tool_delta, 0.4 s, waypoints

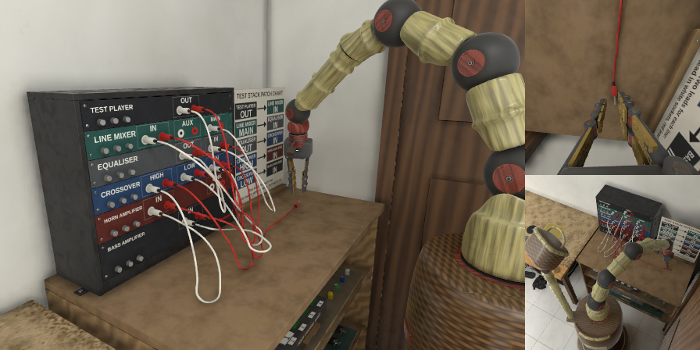R 132 381 1231, 5 98 18, -95 -1 32, 24. Base. Camera 461, 0 27 96, 100 0 0

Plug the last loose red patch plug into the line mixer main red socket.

R524504555501500500500 B500500500
